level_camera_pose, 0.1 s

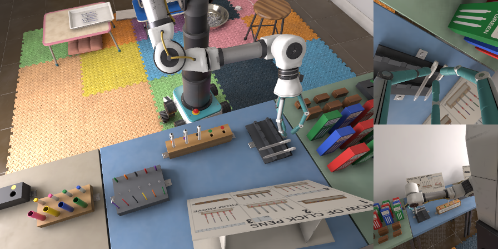R 330 731 427, 15 86 -48, 24 -50 -83, 21, tips 0 -18 199, 14 8 199, -14 8 199. Camera 1556, -4 84 54, 100 4 0
R583683357515586452524450417021t500500500i500500500m500500500

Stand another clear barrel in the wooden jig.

R583685356515587452525450417021
